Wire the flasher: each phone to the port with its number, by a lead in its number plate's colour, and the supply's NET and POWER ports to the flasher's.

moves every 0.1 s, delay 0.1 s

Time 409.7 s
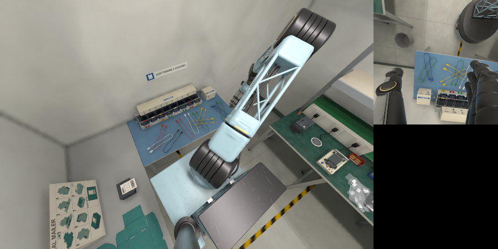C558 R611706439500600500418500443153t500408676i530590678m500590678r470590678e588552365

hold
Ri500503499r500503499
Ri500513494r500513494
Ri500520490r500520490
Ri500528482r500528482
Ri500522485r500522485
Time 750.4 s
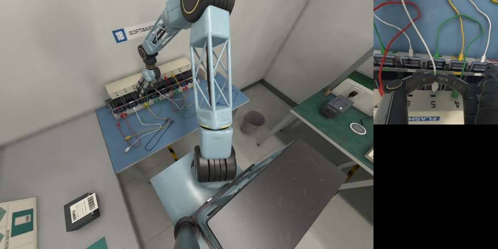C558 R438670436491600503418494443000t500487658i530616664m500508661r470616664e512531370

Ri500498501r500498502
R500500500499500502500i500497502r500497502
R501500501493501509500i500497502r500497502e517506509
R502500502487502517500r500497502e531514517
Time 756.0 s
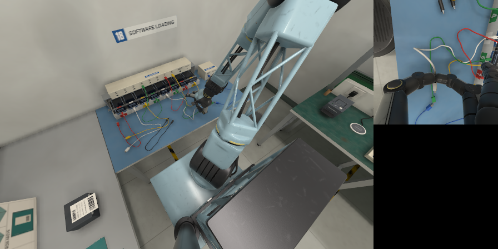C558 R517682401475594524452466581000t500487659i530611667m500507661r470611667e554513337

Rt500506497i500500501m500491495r500499500
Ri500495503m500490494r500496503
R500499500500500500500t500507496i500494504m500489494r500493504
Ri500497502m500489493r500493504
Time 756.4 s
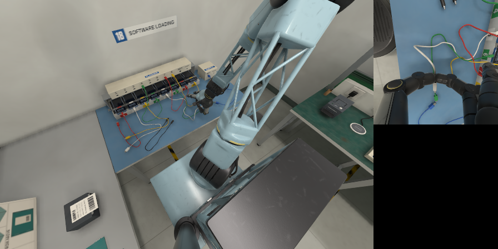C558 R518683401476594525453466581000t500487659i530610668m500507661r470611668e556514337

Rt500508495i500494504m500488492r500492505
Ri500493504r500493504e497500501
Ri500495503r500493504e495499501
Ri500496502r500493503e495499501
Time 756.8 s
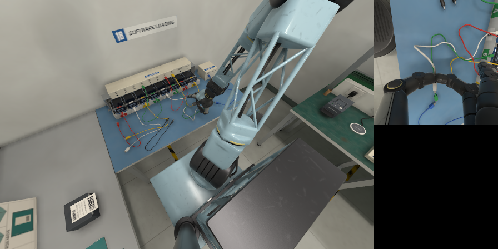C558 R518683401475594525453466581000t500487659i530603672m500507661r470601673e555514337

Ri500496502r500495503e495499501
Re494499501
Ri500496502r500498501e493499501
Ri500497501e493499501
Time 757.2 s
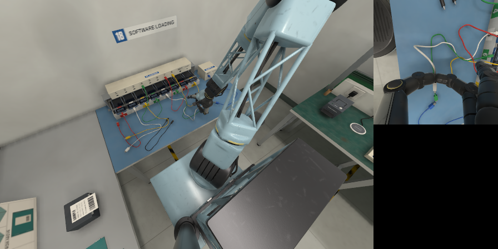C558 R518683401475594525453466581000t500487659i530600674m500507661r470596676e553513337

Ri500497501e493499501
Re492499501
Ri500498501e491499502
Re491498502
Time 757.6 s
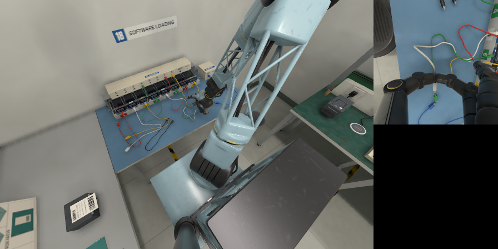C558 R518683401475594525453466581000t500487659i530596676m500507661r470595676e551513337

Re490498502
Ri500499500e489499501
Re488499501
R500501499e487499502
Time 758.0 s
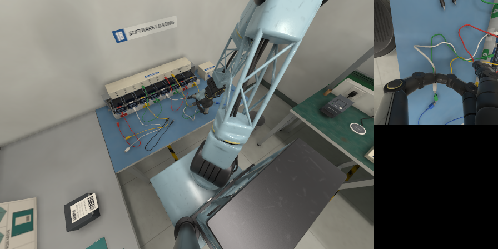C558 R518683401475594525453466581000t500487659i530594676m500507661r470595676e547512338

R502501499500499501500e494500502
R508501500502497503500e512503500
R513501501504496505500e525505499
R515501501505495506500t500509494m500486491e529506499
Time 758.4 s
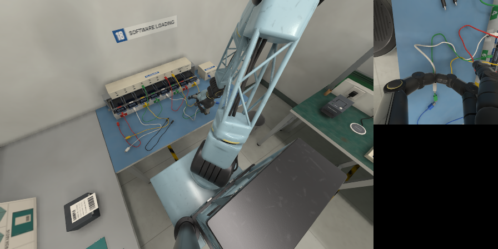C558 R521683401472592526452463579000t500487659i530594676m500507661r470595676e546512338

R516503501506493509500t500511493m500483489e530510503
R520506501508490513500t500512492m500481487e536516510
R523511502509488516500t500514491m500478485e548526515
R523515503509488518500t500515490m500476483e558535519
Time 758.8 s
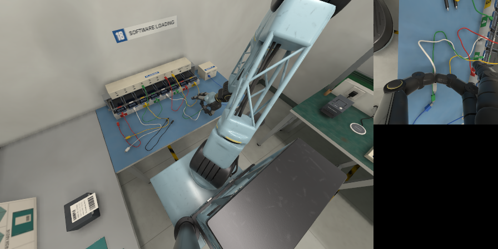C558 R527685401456584530449449569000t500488658i530594676m500507661r470595676e558516340

R520518502508489519500m500478484e560542520
R518520501507490518500t500512492i500502499m500481487r500502499
R515521500505492514500t500510494i500504498m500484490r500504498
R511519500503495509500t500508495i500507497m500488492r500507497
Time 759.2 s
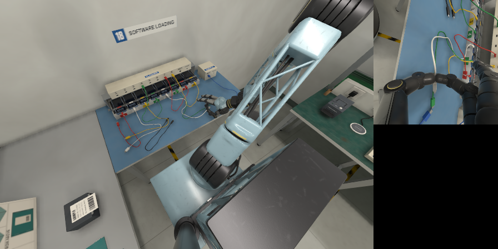C558 R535692402432567530455429555000t500488658i530595676m500507661r470595676e581532347

R506516500501497505500t500506497i500510495m500491495r500509495
R502513500t500504497i500511494m500494496r500511494
R500509500i500510494m500493496r500510494
R499504500t500505497i500505497m500492495r500506497
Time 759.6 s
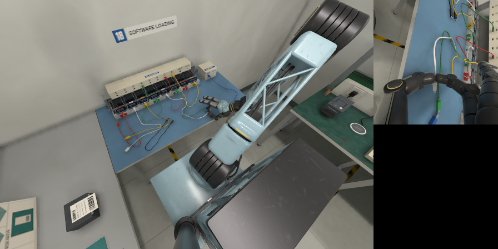C558 R537698402426562528458426552000t500487659i530606670m500507661r470606670e591543352

Ri500501500r500501500
Rt500506496i500497502m500491494r500496502
Rt500507496i500495503m500490494
Rt500506496i500497502m500491494r500499501
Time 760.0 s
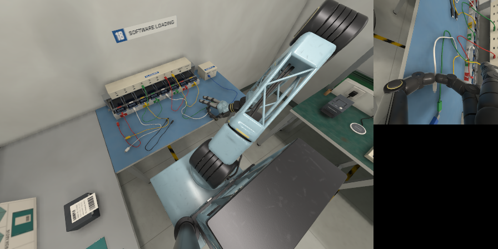C558 R537698402427562528457426552000t500487659i530608670m500507661r470607670e592544352

Rt500500498i500506496m500499497r500508495
Rt500493500i500515489m500509499r500515489
Rt500490500i500516489m500513499r500514489
Rt500490500i500513490m500513500r500512491
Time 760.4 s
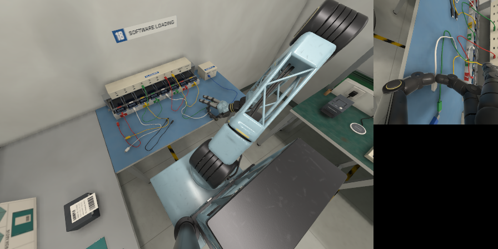C558 R537698402427562528457426552003t500485658i530615665m500511659r470616664e592544352

Rm500507500
Rt500493501
Rt500493501
Rt500493502
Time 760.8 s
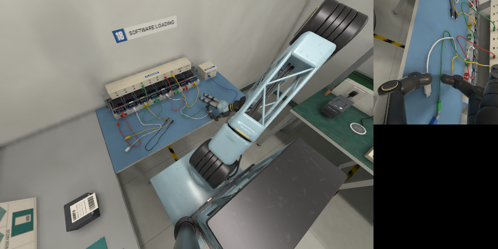C558 R537698402427562528457426552017t500481656i530624657m500520660r470625657e592543352

Rt500492503
R501499500500500498500t500498503m500498501
R501492501499499493500t500501501i500499501m500496498r500498501
R501487502497497488500t500506498i500495504m500490495r500495505
